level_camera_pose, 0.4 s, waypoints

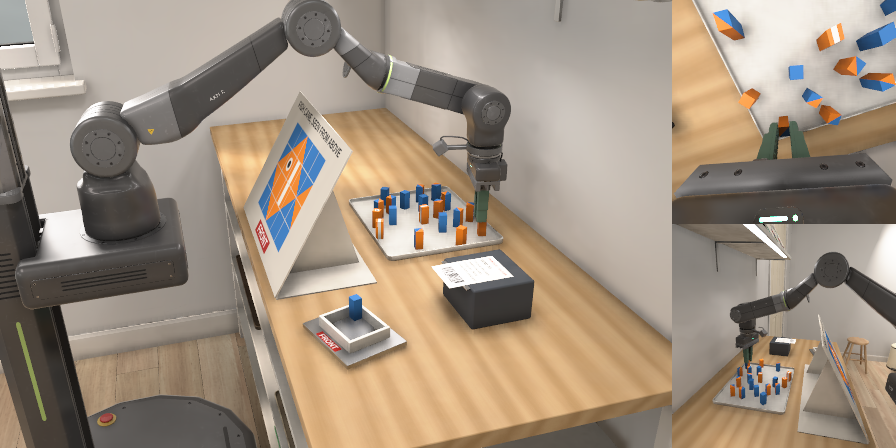R 277 598 1281, 0 100 0, 1 0 100, 15. Base. Camera 650, -1 43 90, 100 3 0
R569649570500600500501500600015 B500500500

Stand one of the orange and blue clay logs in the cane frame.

R567641567501600500501500600013 B500499500
